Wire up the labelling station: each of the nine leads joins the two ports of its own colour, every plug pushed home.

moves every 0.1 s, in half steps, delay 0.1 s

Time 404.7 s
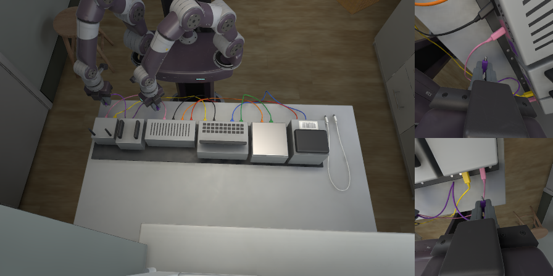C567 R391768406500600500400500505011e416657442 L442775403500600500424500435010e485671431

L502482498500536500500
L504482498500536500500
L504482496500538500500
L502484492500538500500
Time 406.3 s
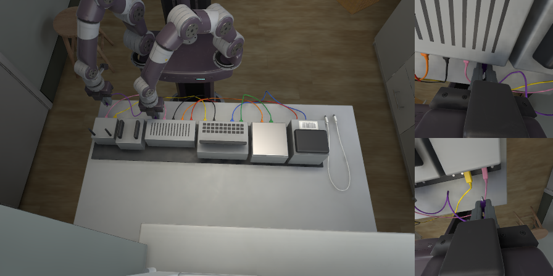C567 R391768406500600500400500505011e416657442 L442780394500600500400500504010e483675425

Re506510510 L500498496e502510500
L498500490
L499500488
L499498486
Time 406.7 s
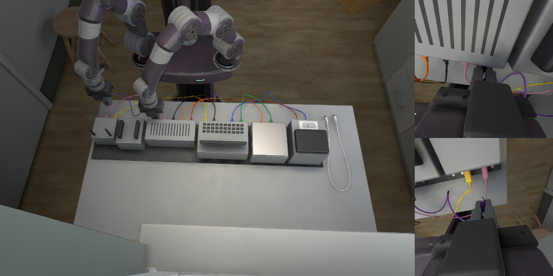C567 R391768406500600500400500505011e417658444 L442780392500600500400500504010e483677425

L501498484
L501498482
L501498484
hold
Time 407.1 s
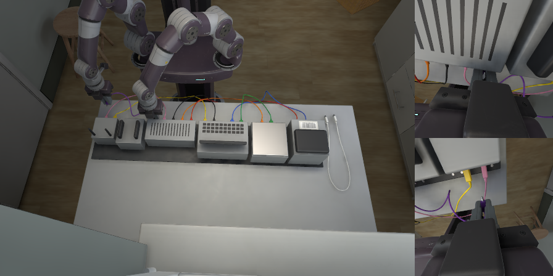C567 R391768406500600500400501505011e417658444 L442780391501600501400500504010e483677423

hold
L501498480
L501498474
hold
hold
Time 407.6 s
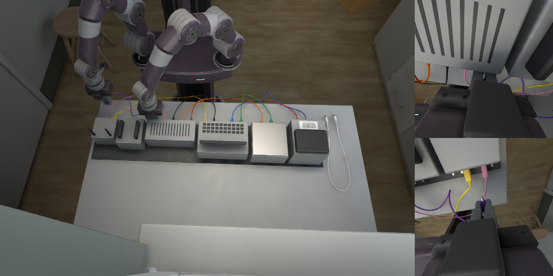C567 R391768406500600500400500505011e417658444 L442780390501600502400501504010e483678422

hold
L501498478
L501498474
hold
hold
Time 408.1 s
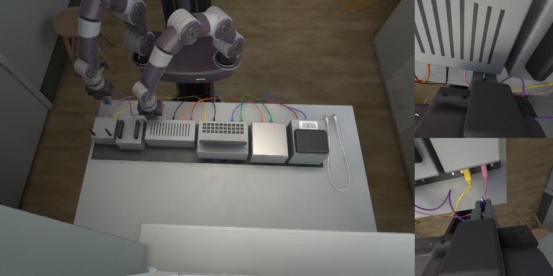C567 R391768407500600500400500505011e417658444 L442780390501600502400501504010e483678422

hold
L501498488
L502498498
L502498502
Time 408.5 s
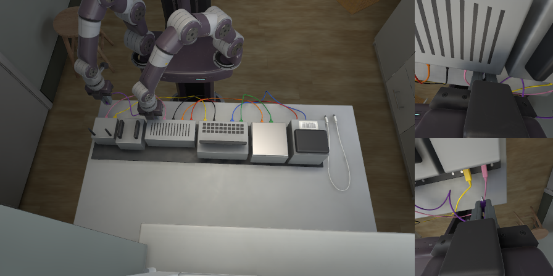C567 R391768406500600500400500505011e417658443 L442780390500600501400500504010e483677423

L504498502498500500513
hold
hold
hold
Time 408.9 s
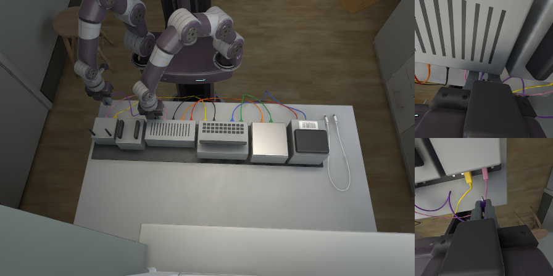C567 R391768405500600500400500505011e417658443 L442780390500600500400500504023e483677423

hold
hold
hold
R522500497 L502476504
R544502492 L502452506
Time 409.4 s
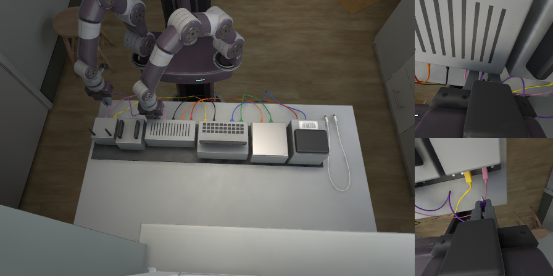C567 R391768406500600500400500505011e417658444 L442780390500600500400500504023e483677423

R565506487 L506432508
R579508482 L516424505498500500489
R583512478 L542432492496500500500
R577518478 L569448479494500500500
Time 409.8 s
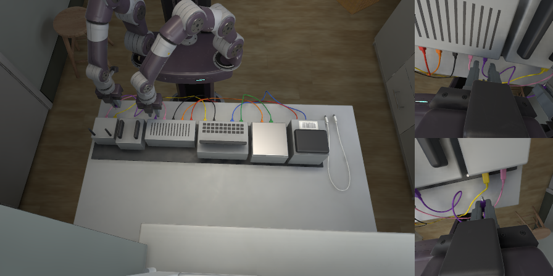C567 R406770402499600501400499505011e422658442 L444765391500600499400500504012e491669429

R555526479 L587462470492500500500
R531532479 L590474466490500498500
R513536481 L578496460492500498500
R503532486 L560518457494500498500
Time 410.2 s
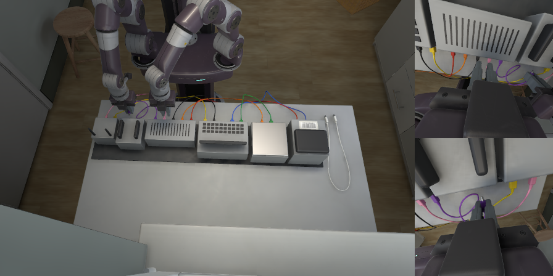C567 R415775398500600501400500505011e424661436 L459758385499600494400499504012e500664432

R500518492 L534536460
L512546467
L503542482
L502532496
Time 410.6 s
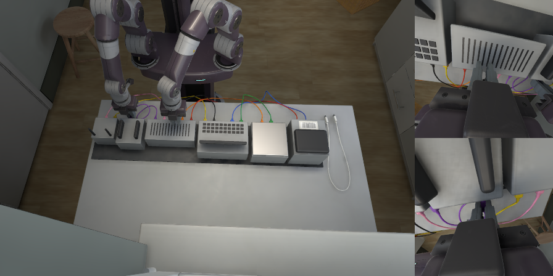C567 R415780396500600500400500505011e423663431 L468766376500600492400500505012e501667425

L502524504
L502528510
L502532510
hold
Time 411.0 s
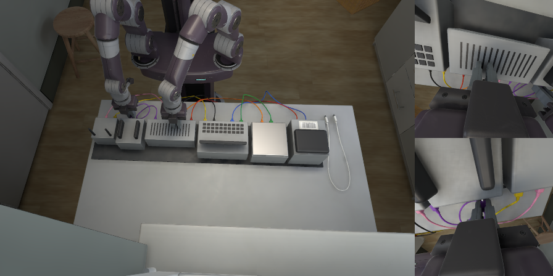C567 R416780396500600500400500505011e423663431 L467767375499599490400500505013e500667425

hold
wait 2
R500498498
R498498498
hold
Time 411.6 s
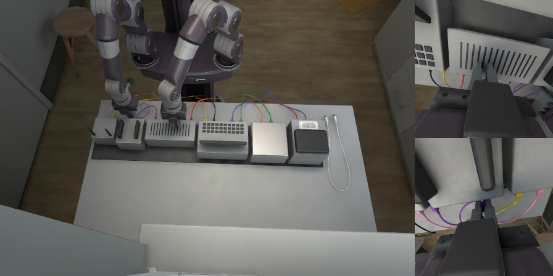C567 R415780396500600500400500505011e423663431 L467767375500599490400500505013e500667425

hold
hold
R500498492
R499500486
R499500486
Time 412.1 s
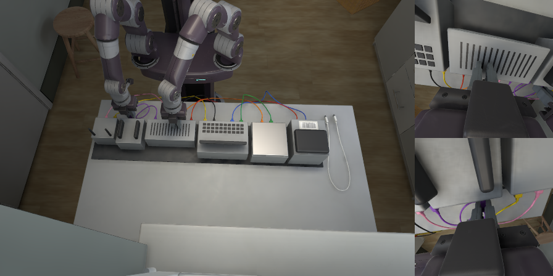C567 R415780395500600500400500505011e423663431 L467767375500599490400500505013e500667425

R499498488
R499498486
R499500486
R499498484
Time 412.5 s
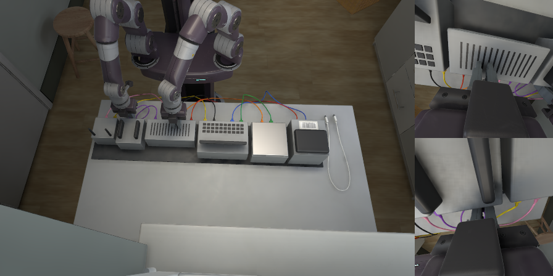C567 R415780392500600501400500505011e422664428 L467767375500599490400500505013e500667425

R499498480
hold
hold
hold
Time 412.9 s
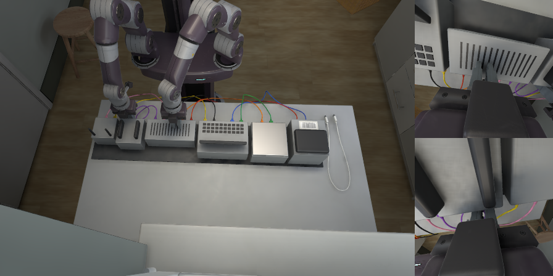C567 R415780392500600502400500505011e422664427 L467767375500599489400500505013e500667425

R497498478
R497498472
hold
hold
R497498470
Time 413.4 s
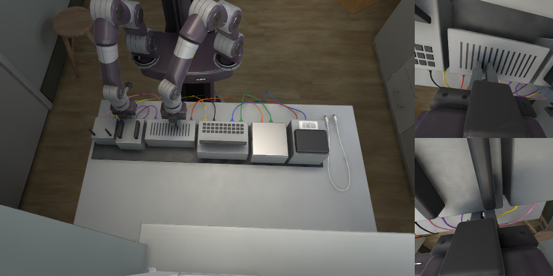C567 R415780391501600504400500505011e422665427 L467767375499599488400500505013e500667425

R496498466
hold
hold
R497498480
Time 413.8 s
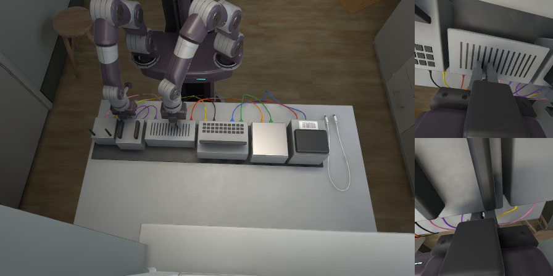C567 R415780391501600505400500505011e422665426 L467767375499599488400500505013e500668425

R498498492
R496498494
R492496494
R490496494 L502532510504498500500
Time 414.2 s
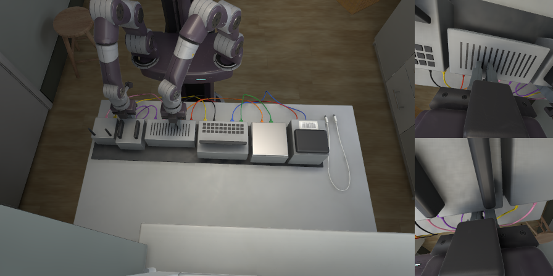C567 R415780391501600501400501504011e422664428 L467767375499599489400500505013e500667425

R488496493
hold
hold
R494496494
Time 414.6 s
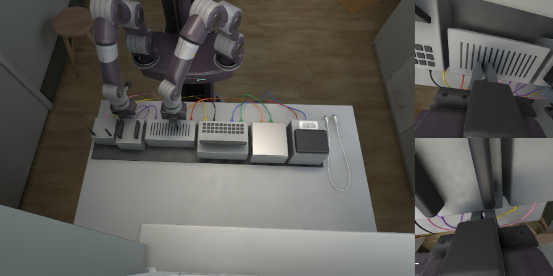C567 R415780391501600501400501503011e422664428 L467767375499599490400500504012e500667425

R498496494 L502532510
R500496494
hold
hold
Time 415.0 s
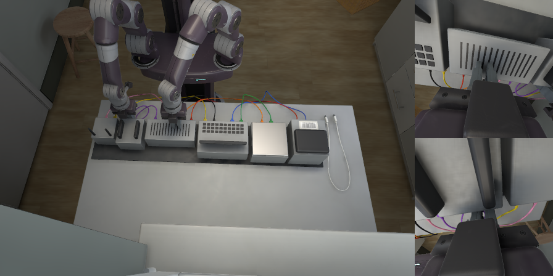C567 R415780391501600501400501504011e422664428 L467767375500599490400500504013e500667425

R498496498
R498498500
hold
R498496500498500500510
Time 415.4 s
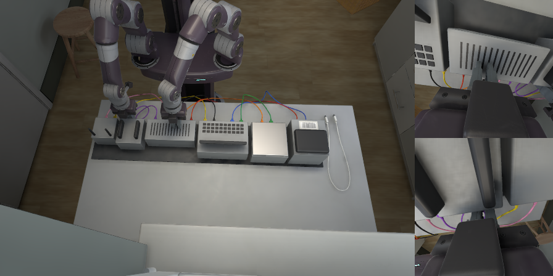C567 R415780391500600500400500504011e422664428 L467767375500599490400500504013e500667425

R498496500498500500508
hold
R500500500
hold
R500500504
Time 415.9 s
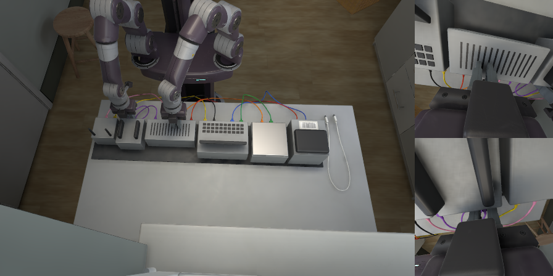C567 R415779391500600500400500504019e422664429 L467767375500599490400500504013e500667425

R500500508
R500500506
hold
hold
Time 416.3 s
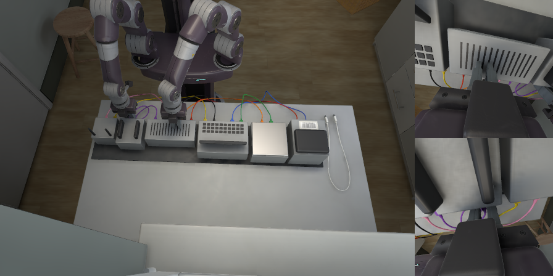C567 R415780392500600500400500504019e422664429 L467767375500599490400500504013e500667425

R500500500500500500482
hold
hold
hold
hold
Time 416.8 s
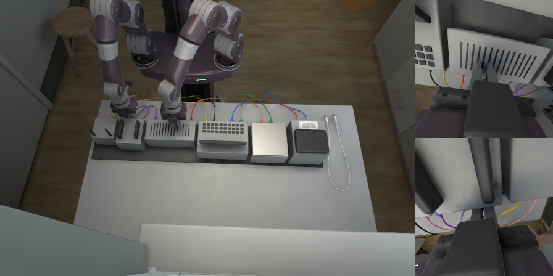C567 R415780392500600499400501504011e422664429 L467767375500599490400500504013e500667425

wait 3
R498500500
hold
hold
R498500494
R497500486
R497500480
R497502474 L502532510
R496502466
